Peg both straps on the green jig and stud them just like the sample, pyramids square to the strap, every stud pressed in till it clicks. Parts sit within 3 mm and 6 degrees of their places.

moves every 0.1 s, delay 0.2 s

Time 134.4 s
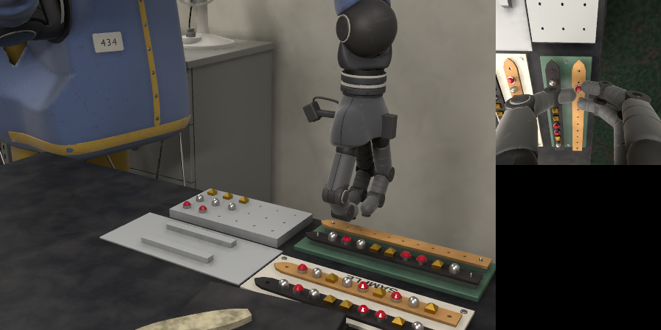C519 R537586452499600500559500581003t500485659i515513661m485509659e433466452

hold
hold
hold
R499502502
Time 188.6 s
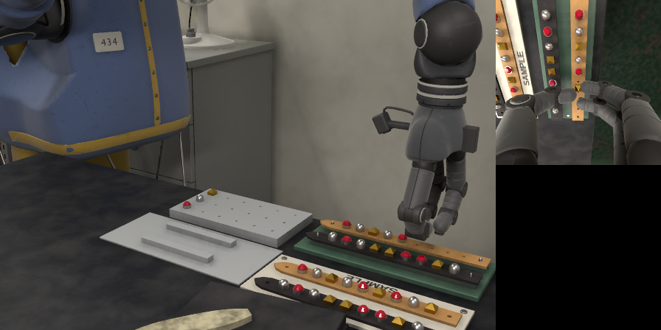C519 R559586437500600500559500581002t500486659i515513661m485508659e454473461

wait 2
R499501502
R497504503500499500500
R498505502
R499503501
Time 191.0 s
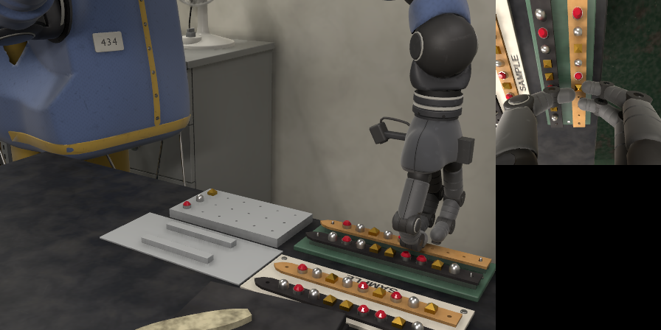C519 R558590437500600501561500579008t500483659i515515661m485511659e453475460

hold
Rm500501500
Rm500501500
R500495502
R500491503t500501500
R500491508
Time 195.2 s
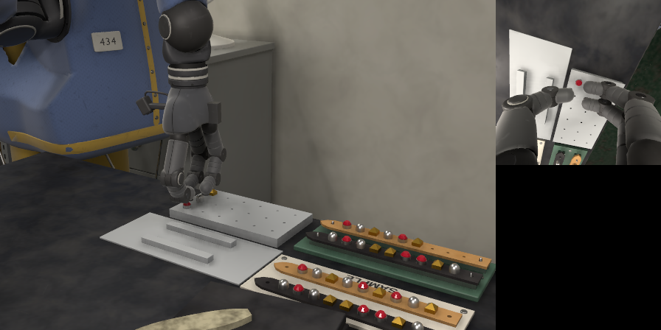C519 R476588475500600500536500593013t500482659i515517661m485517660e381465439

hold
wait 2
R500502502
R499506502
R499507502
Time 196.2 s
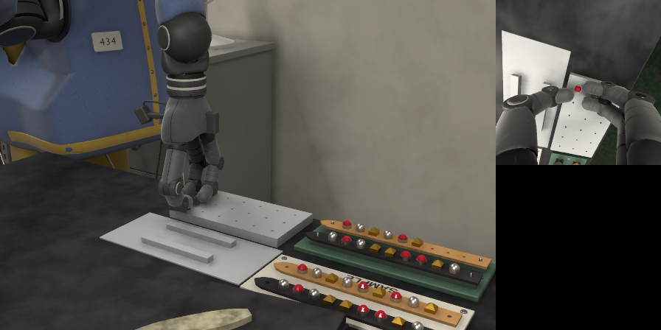C519 R476592476500600500535500594013t500482659i515517661m485517660e382467439

Rt500504500i500495500m500496500
Ri500494500m500495500
Rt500504500m500495500
Rt500504500i500494500m500495500
Rt500499499i500499499m500495500
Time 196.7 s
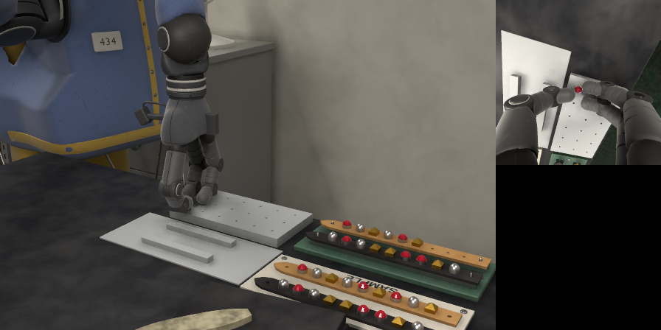C519 R475592476500600500535500594007t500484659i515514661m485514660e382467438

Rm500495500
Rt500502498i500497498m500500499
hold
Rt500503499i500497499m500501499
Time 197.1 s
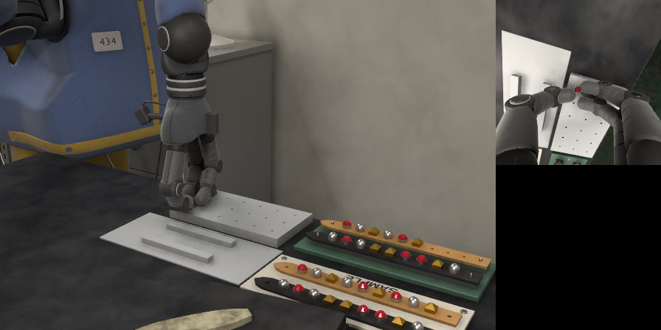C519 R475592476500600500535500594004t500484659i515512661m485509660e382467438

hold
Ri500496498
hold
hold
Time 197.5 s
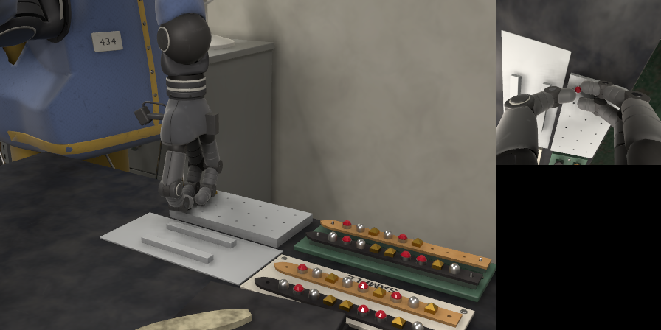C519 R475592476500600500535500594004t500485659i515513661m485509659e382467438

R500495501
R500491501
R501487501e497493503
R504484500e498491504
R512485497e504494503
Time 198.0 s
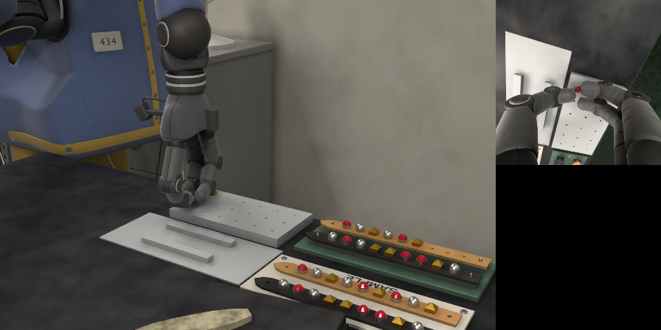C519 R476590476500600500535500594004t500485659i515513661m485509659e381466439

R520489492500501500500e512497502
R532494486500503500500e523499502
R542497482500504500500e533501503
R546499480499504500500e537503503
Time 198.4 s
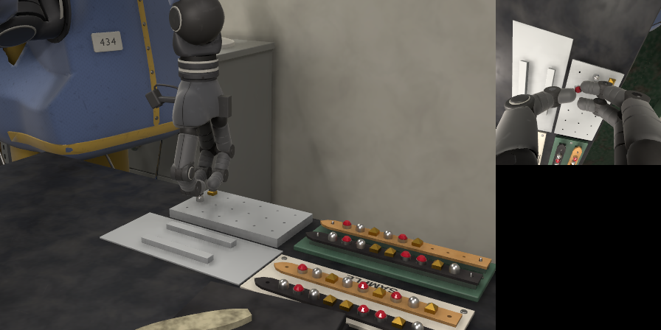C519 R481585473500600500536500593004t500485659i515513661m485509659e384463441

R545499480499504500500e536503504
R545498480499504499500e536504505
R546498480499504499500e536505506
R546499480499504499500e537506507
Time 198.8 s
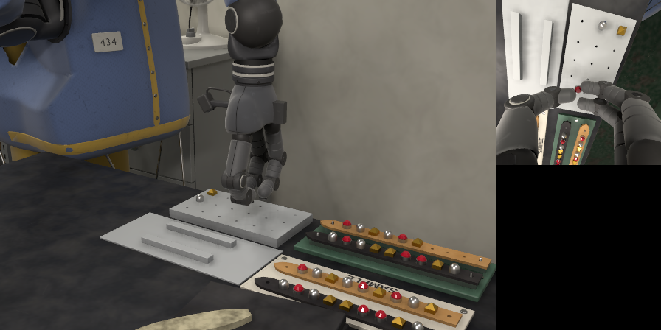C519 R503585463499600501542500591004t500485659i515513661m485509659e400463443

R546499479499504499500e538507508
R545498479499505499500t500503499e539507510
R545498480499505499500e540509511
R546498480499504499500e541510513
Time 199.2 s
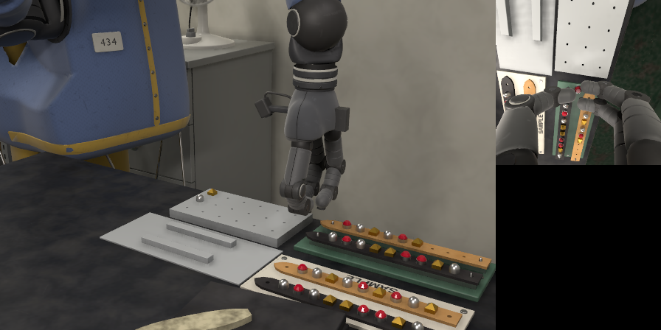C519 R524585453499600501548500588004t500485659i515513661m485509659e418464446

R546499480499504499500e543511515
R546499480499504499500e546513518
R544498480499504499500
R537499484499503499500
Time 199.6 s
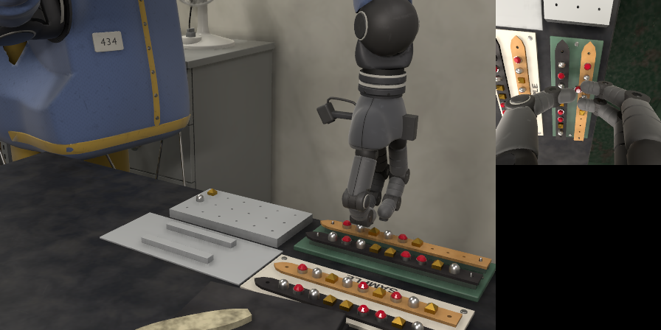C519 R544585443499600501554499584003t500485659i515513661m485509659e436468453

R528500488499503499500
R520501491
R514501494
R509501497498501500500
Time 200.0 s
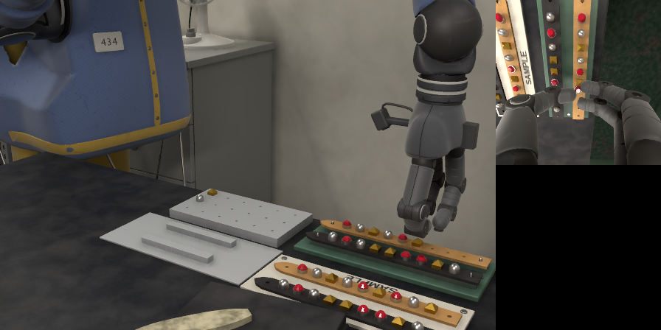C519 R559585436499600501558499582003t500485659i515513661m485509659e453473461

R505501499t500502499
hold
R500499501500500499500
hold
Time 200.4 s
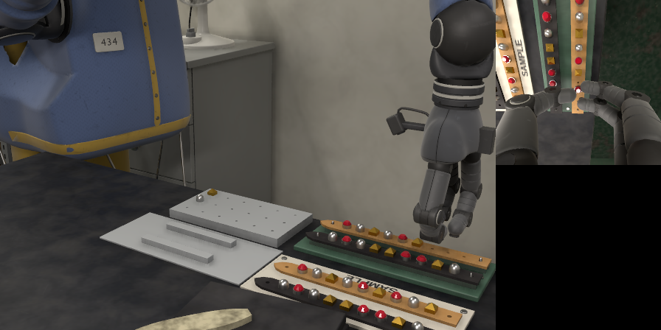C519 R563586434499600500559500581003t500485659i515513661m485509659e459476464

hold
hold
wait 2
R498501502
R497504502
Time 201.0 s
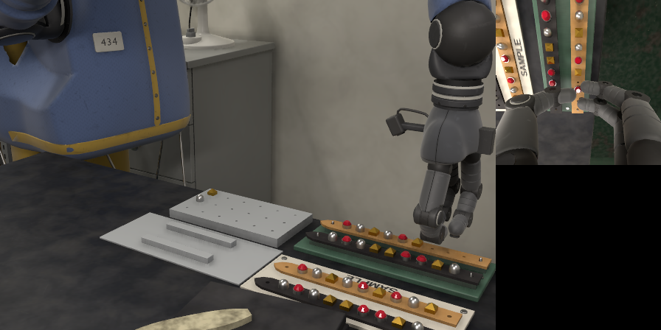C519 R563586434500600500558500581003t500485659i515513661m485509659e458476463

R497505502
R499503502
R500502502
R500502502
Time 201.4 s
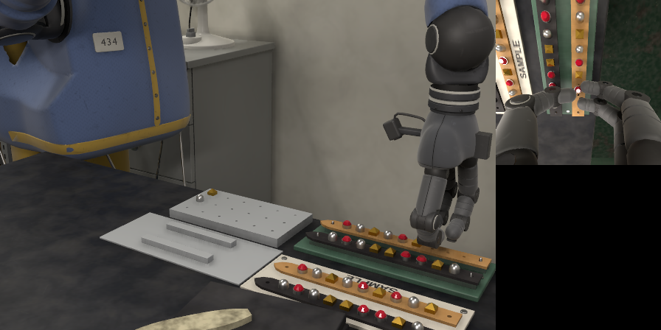C519 R562588435500600500559500581003t500485659i515513661m485509659e457476462

R499502501
R499501501
hold
R500499501
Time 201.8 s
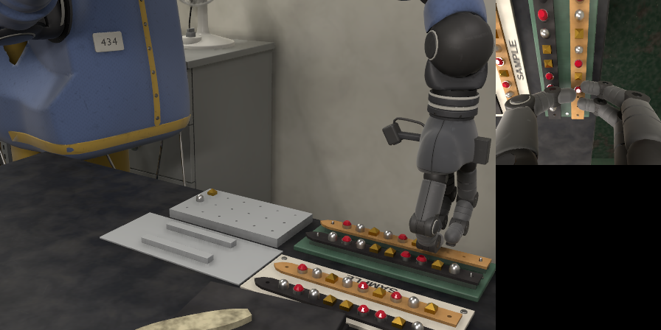C519 R562590435500600500559500581003t500485659i515513661m485509659e457477462

hold
hold
Ri500497499
Rt500501500i500499500
Rt500499500i500501500m500501500
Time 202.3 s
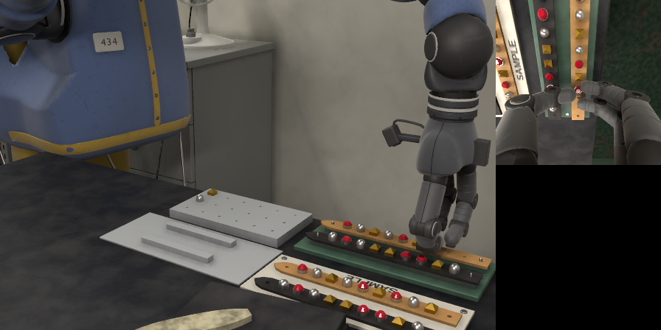C519 R562590435500600500559500581003t500485659i515512661m485509659e457478462

Rt500497500i500502500m500503500
Rt500496500i500504500m500504500
Ri500505500m500506501
Ri500503499
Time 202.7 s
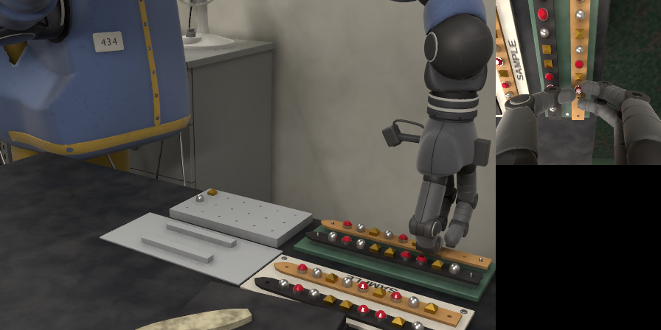C519 R562590435500600500559500581005t500484659i515513661m485510659e457478462

Rm500504500
Rt500500499m500502500
hold
hold
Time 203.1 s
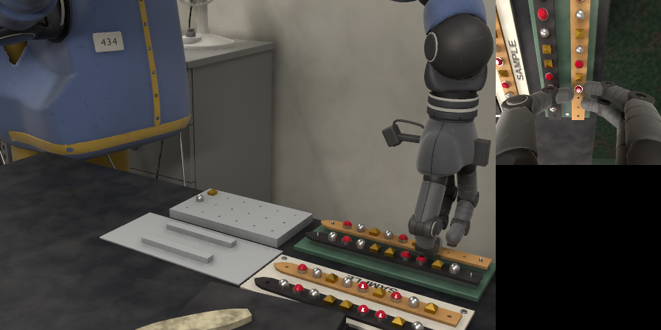C519 R562590435500600500559500581012t500481659i515517661m485515660e457478462

R500495502
R500492504
R502492511
R505495516
R504500512e508502505
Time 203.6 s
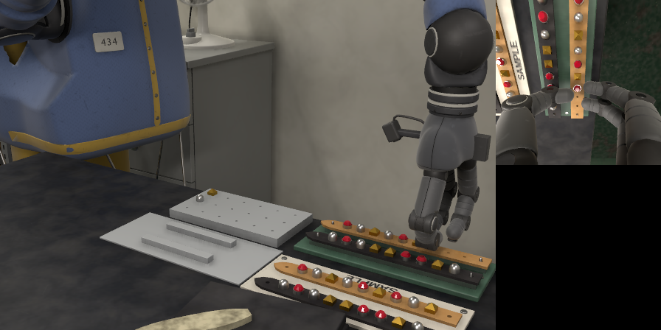C519 R562588436500600500559500581013t500481658i515517660m485516660e457477462

R501506505e505505502
R497512499
R495516495
R497515497
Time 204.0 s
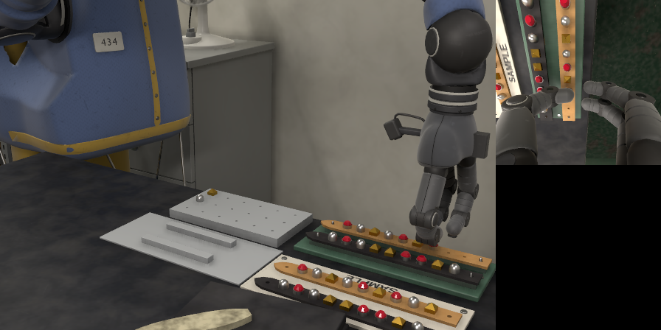C519 R564590439500600500559500581012t500483657i515517660m485516660e458476463

Rt500494507
Rt500492510
Rt500490511
R500508502t500489512
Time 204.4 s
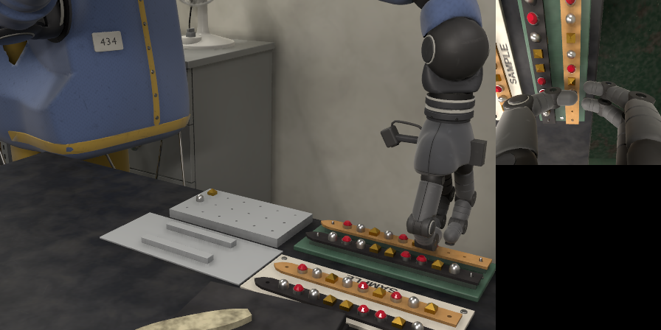C519 R563591438500600499559500581007t500487651i515517660m485516660e458478462

R502499505t500488512
R503490508t500487513
R500487507t500488510
R494487505
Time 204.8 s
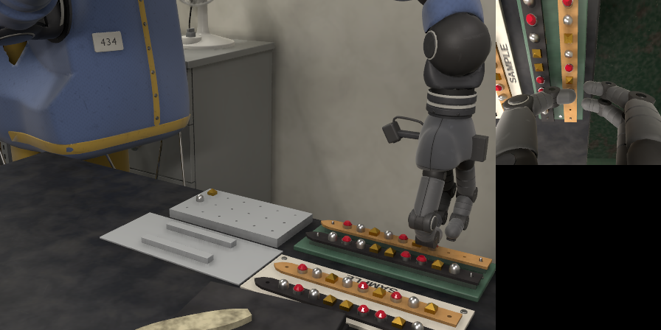C519 R564590439500600500559500581011t500483658i515517660m485516660e458477463

R487491507500499500500t500496502
R480495512500498500500t500505495
R470498517500497500500t500508494e473491485
R461498521500496500500t500507494e465489482
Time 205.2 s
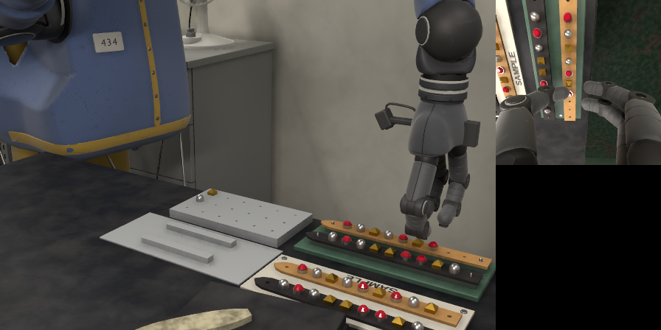C519 R560586442500600500558500582021t500473666i515517660m485516660e455474462

R456498523501496500500t500504497e462492481
R456499523501496500500
R457499523501496501500
R457499523501496501500
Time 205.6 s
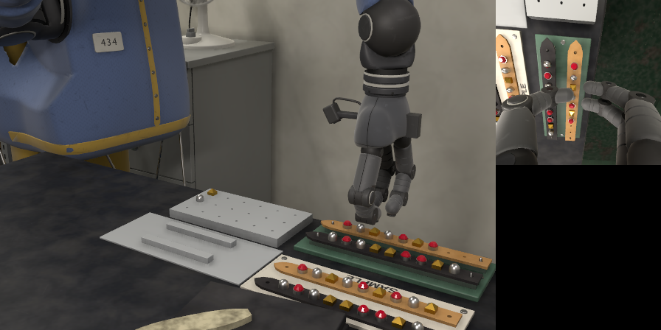C519 R542586451501600499553500585013t500481659i515517660m485516660e439468454

R456499523501496501500e466495488
R456498523501496501500e467495490
R456498524501496501500e467497490
R457499523500496501500e468498491
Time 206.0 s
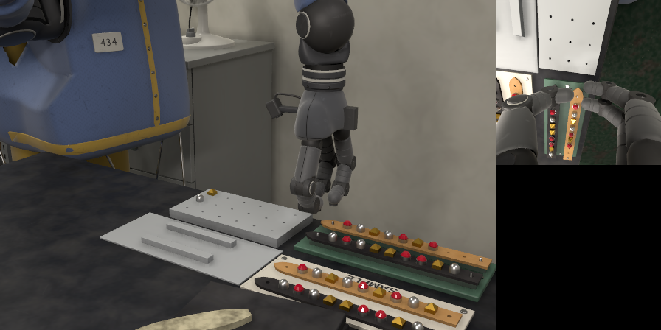C519 R523586461501600500548500588013t500481659i515517660m485516660e421465447

R456500523500496501500e468500491
R457499523501496501500e468501492
R456499523501496501500e468499494
R457499522501496501500
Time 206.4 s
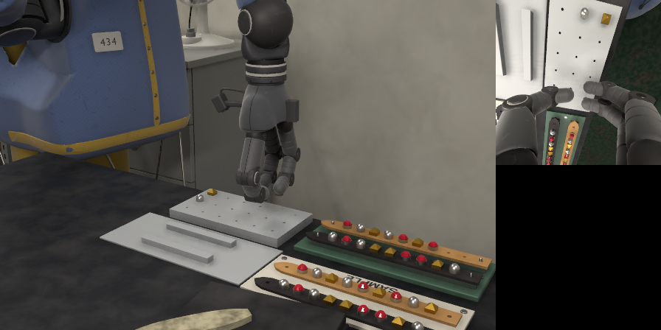C519 R503586471501600499542500591013t500481659i515517660m485516660e406463443

R464500519501496501500
R473502515
R481504511500498502500
R487505508
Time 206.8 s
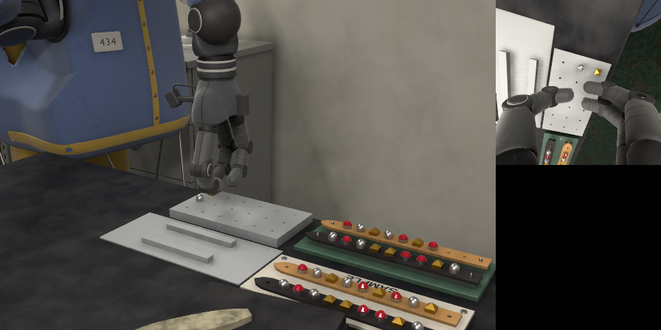C519 R486586480501600500537500593013t500481659i515517660m485516660e392463441

R492504505
R495502504
hold
hold
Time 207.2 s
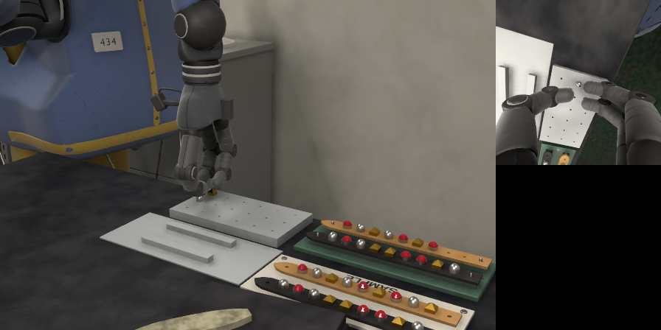C519 R481588483500600500535500593013t500481659i515517660m485516660e389465440

R500499501
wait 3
R500502501500499500500
R500505501e499503498
R500507501e500504498
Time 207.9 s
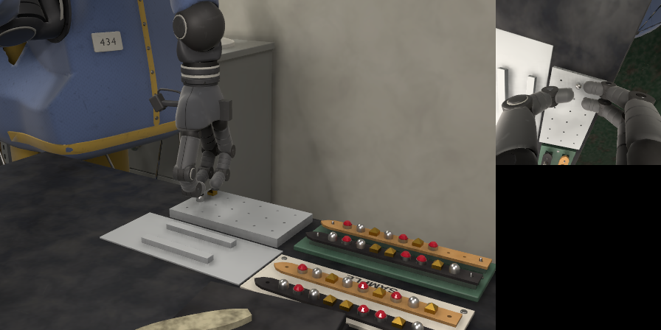C519 R480589483499600500536500593013t500481659i515517660m485516660e389465440

R500506501e501505498
R500503501
hold
Rt500504500i500496500m500496501
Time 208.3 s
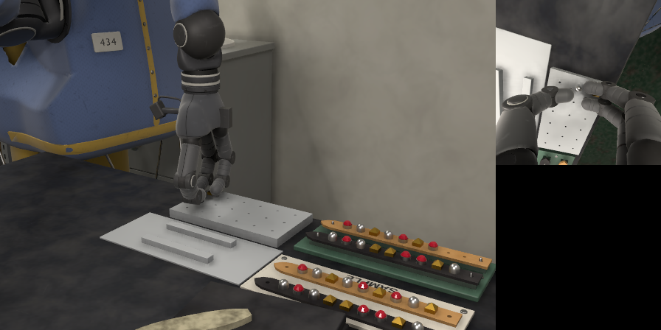C519 R480592483499600500535500594013t500481659i515517660m485516660e390466440

Rt500505500i500495500
Ri500495500m500495500
Rt500504500i500495500m500494500
Rt500504500i500495500m500494500
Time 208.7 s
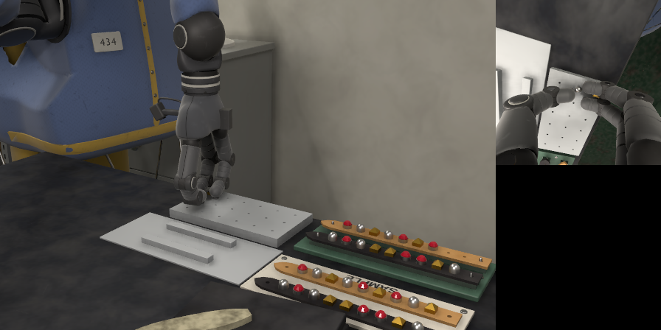C519 R480592483499600500535500594008t500484659i515515660m485514661e390466440

Rt500500499i500499499m500500499
Rt500501498i500497498m500500499
hold
Rt500503498i500496498m500498499
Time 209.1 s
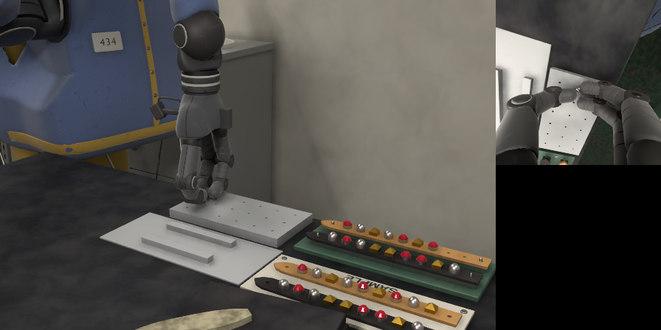C519 R480592483500600500535500594002t500486660i515513661m485508660e390466440

hold
hold
R500495501
R500491501
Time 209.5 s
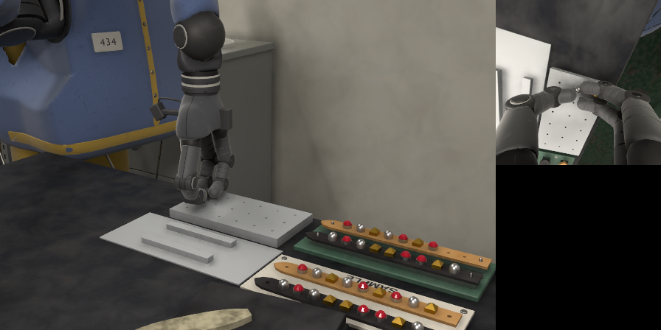C519 R480592483499600500535500594002t500486659i515512661m485508659e390466440

R501487501
R503484499
R511486495500501500500
R520490490500502500500
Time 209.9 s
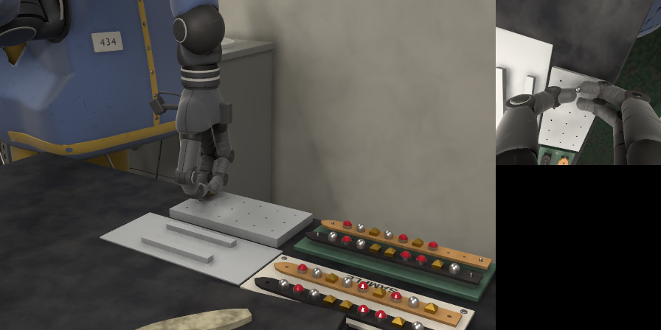C519 R480589483500600500535500594002t500486659i515512661m485508659e389465440

R532494483500503500500e520498503
R541497477500503500500e528499504
R545499475500504500500e532503504
R546499475499504500500e532505504
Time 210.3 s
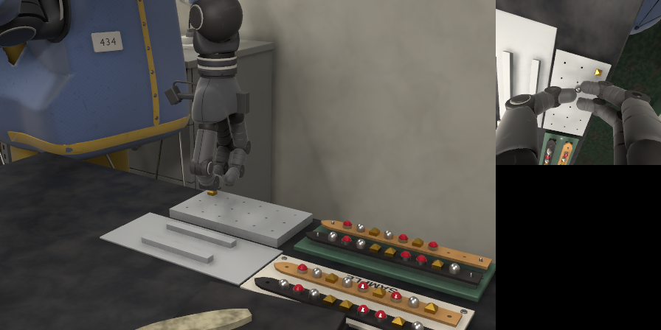C519 R489585477500600500537500593002t500486659i515512661m485508659e394463442

R546498474499504499500e534505506
R546498475499505499500e535505507
R546498475499504499500e536506508
R547499474499504499500e538508509
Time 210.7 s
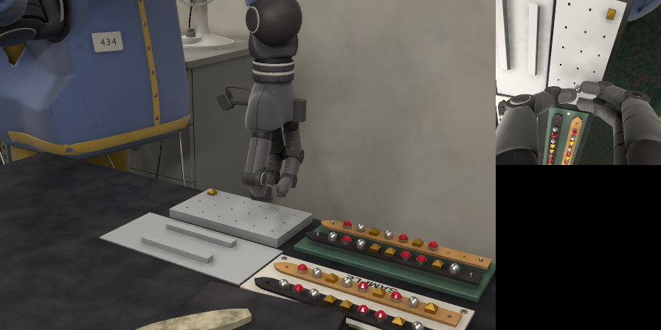C519 R510585465499600501543499590002t500486659i515512661m485508659e409463444

R546499474499504499500e539509511
R546498475499504499500e540510513
R546499475499504499500e542512514
R546499474499504499500e544513517
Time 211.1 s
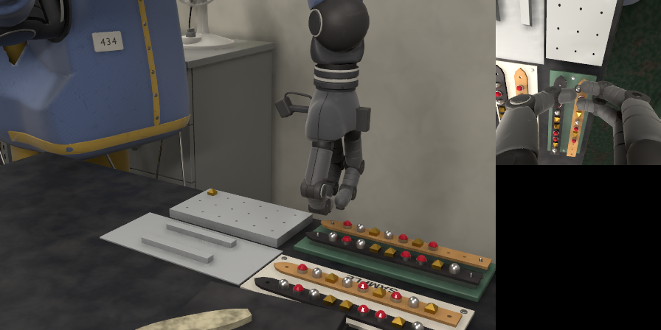C519 R531585453499600501549499587002t500486659i515512661m485508659e426466449

R546498474498505499500e546514520
R544499475498505499500e547517522
R538499479498503499500
R529501484499502499500
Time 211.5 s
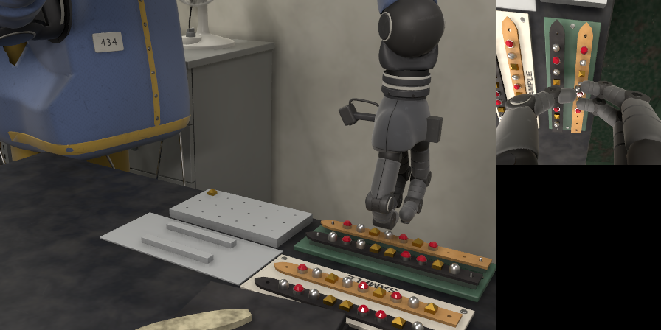C519 R551585441499600501554499584002t500486659i515512661m485508659e446470457

R521501489499502499500
R514502493
R508501496
R504500498499501500500
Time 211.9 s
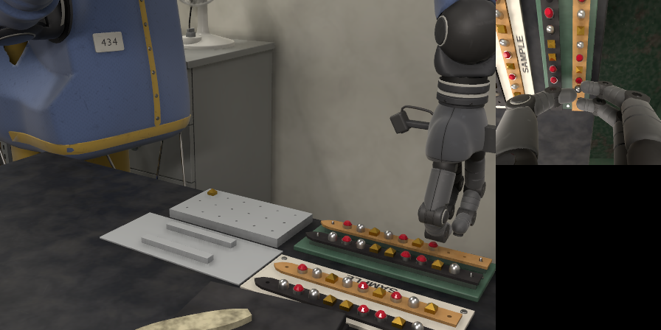C519 R565585433500600501558499582002t500486659i515512661m485508659e461477465

R502499500
hold
R500499502499500499500
hold
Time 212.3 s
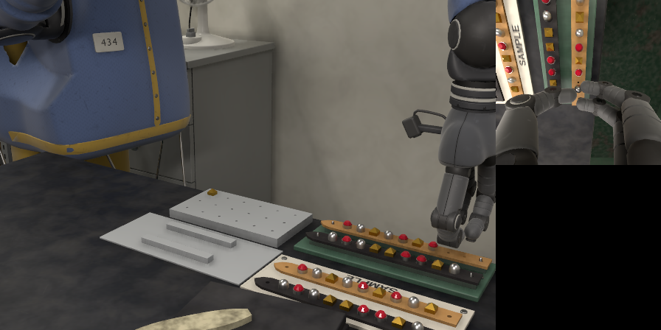C519 R568586431500600501558500581002t500486659i515512661m485508659e464478467

hold
hold
hold
R498501501
R496503502
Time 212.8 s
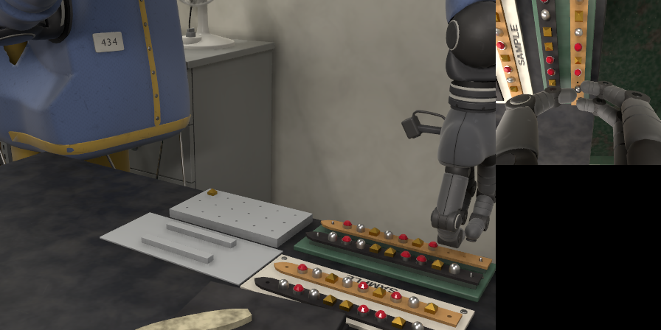C519 R568586431500600500558500581002t500486659i515512661m485508659e464478467

R497503502
R499503501
R500503502
R500502502
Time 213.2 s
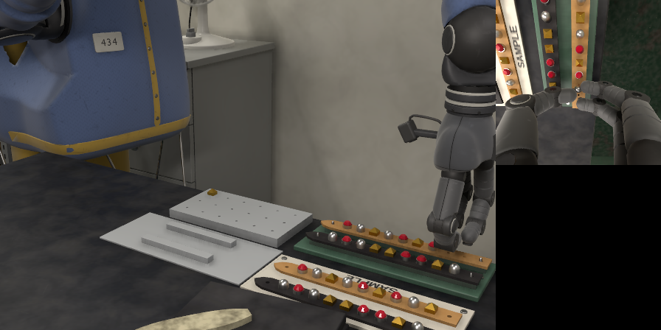C519 R567588431500600500558500581002t500486659i515512661m485508659e462479465

R499501501
R499501501
hold
hold
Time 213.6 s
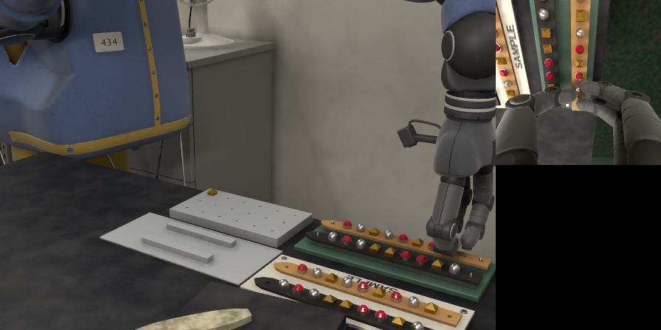C519 R567589431500600500558500581002t500486659i515512661m485508659e462480465

hold
Rt500501500i500498499
Rt500500499i500499500
Rt500498500i500502500m500502500
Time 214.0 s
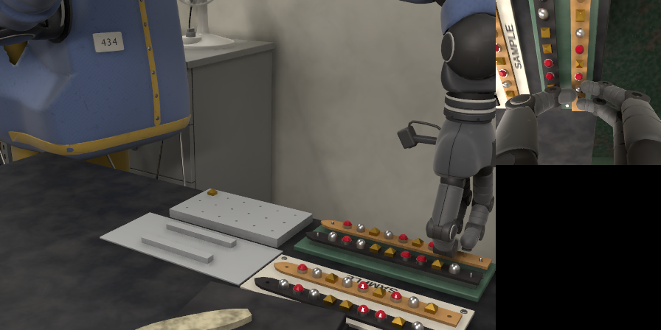C519 R567590432500600500558500581002t500486659i515512661m485508659e462480465

Rt500497500i500503500m500503500
Rt500495500i500505500m500508500
Rt500497500m500507501
Rm500506501
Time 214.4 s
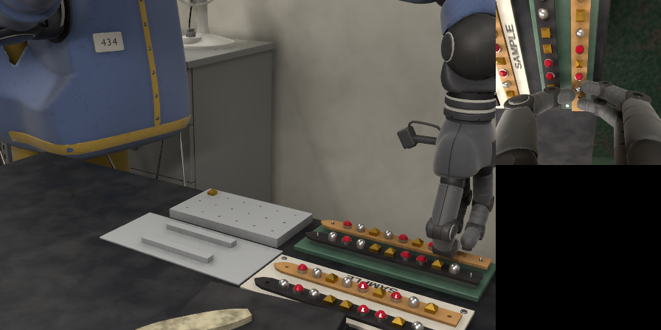C519 R567590431500600500558500581006t500484659i515514661m485510659e462480465

hold
R500497502i500500499
R500493502
R500491505
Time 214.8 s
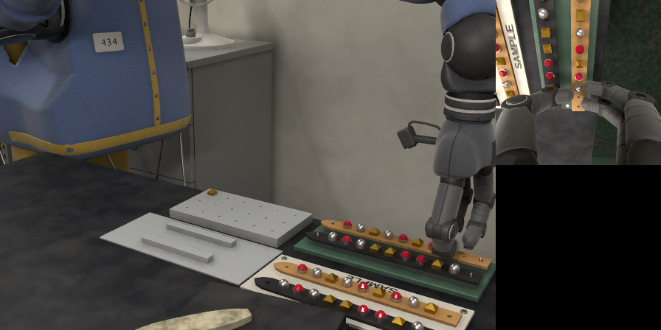C519 R567590431500600500558500581013t500481659i515517661m485516660e462480465

R502493511
R502498512
R501503508
R498509501
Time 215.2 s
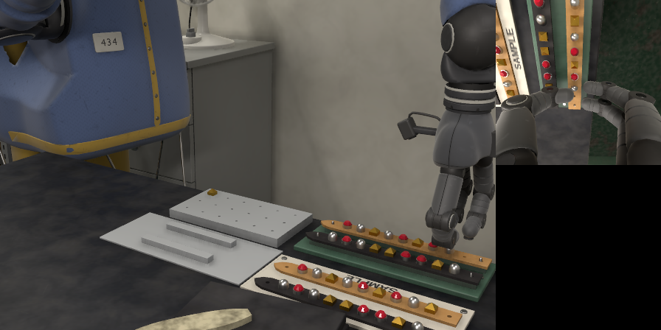C519 R567587434500600500558500581013t500481659i515517660m485517660e462478465

R496516496
R496515496
R497512499t500496505
Rt500493507
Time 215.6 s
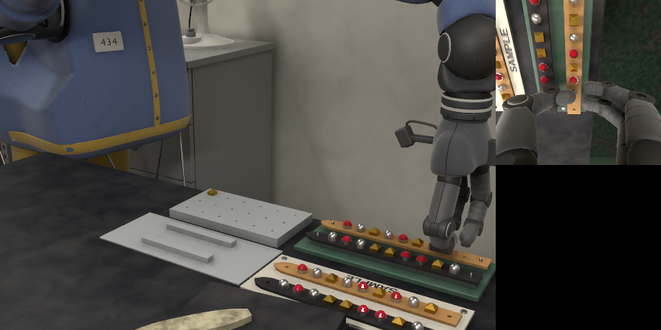C519 R566591434501600500559500581008t500486653i515517660m485517660e462480464

Rt500492509
Rt500490510
R501502504t500489511e507502504
R504492507t500487512
R503485509t500487512
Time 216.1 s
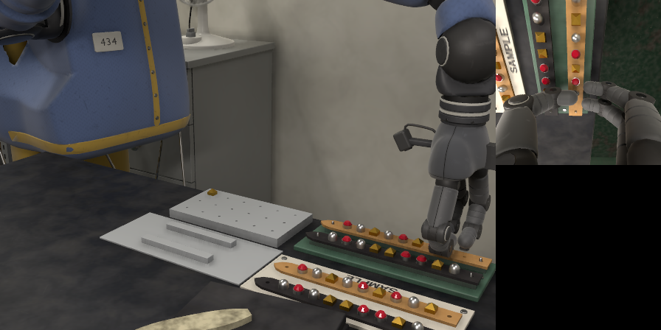C519 R566591434501600500558500581007t500487651i515517660m485517660e462481464

R498485507t500490508
R491488507t500496503
R484493511500499500500t500505496
R475497517500498501500t500508494
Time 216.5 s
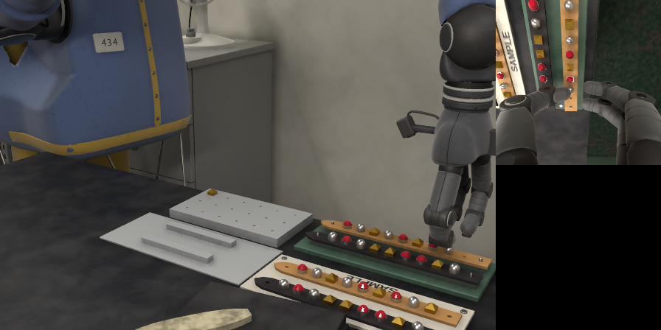C519 R567587436500600500558500581020t500474664i515517660m485517660e461477465

R465498524500496501500e468491481
R459498528501496500500e461488479
R456498529501496500500
R456499530501496501500
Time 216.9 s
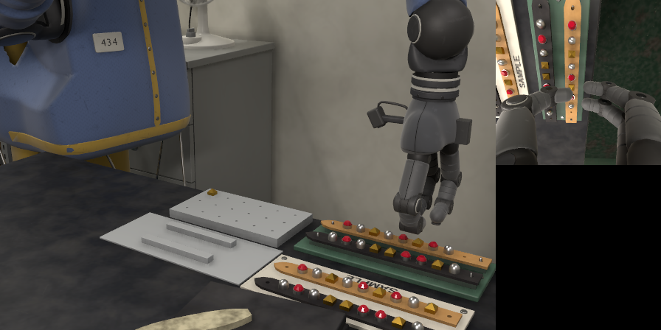C519 R556586443500600499556501583014t500480660i515517660m485517660e450472459

R457499529501496501500
R457499529501496501500e466494487
R456499529501496501500e467494489
R457498529501496501500e468496489
